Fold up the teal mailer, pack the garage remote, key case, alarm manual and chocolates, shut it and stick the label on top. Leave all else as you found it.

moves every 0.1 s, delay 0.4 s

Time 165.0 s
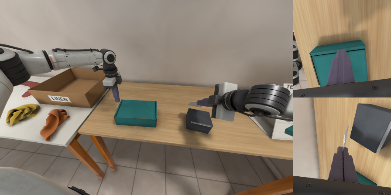C538 R563583346494568573482572433000e620529244 L455600368500600500508500600000e406524311

R450500509500496500500
R449500510500496501500
R450501510500497501500e465499525
R450501510500497500500
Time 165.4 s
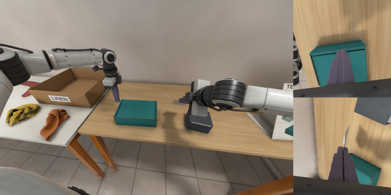C538 R541583350491568572486571431000e608527258 L455599368500600500508500600000e406524311

R450500509499496500500
R450500509499496500500
R450500510500496500500
R450501509500496501500
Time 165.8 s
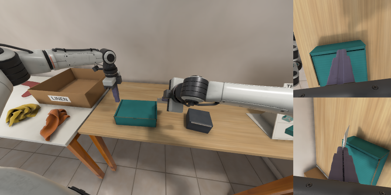C538 R519583355487569571489571430000e592528270 L455599368500600500508500600000e406524312

R453502508500497501500 L503500501
R471510505 L519500503
R490519500 L537500505
R501522493 L547500506
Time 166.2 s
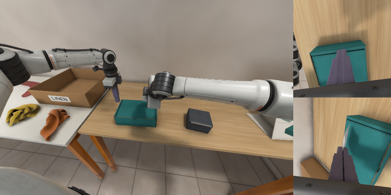C538 R497584359483570569493569428000e574529277 L455600368500600500508500600000e406524312

R501521488 L547500507
R499521487500499500500 L546500506
R499523488 L544502505e539500509
R500524491 L536513501e531502506
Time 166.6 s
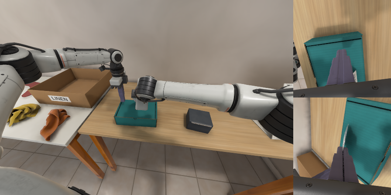C538 R489590359482570569494569428000e568533279 L468600369500600499508501600000e416524316

R500522493500500500514 L525523498e519509504
R499514497 L512525497
R499505499 L504519499
L500510500
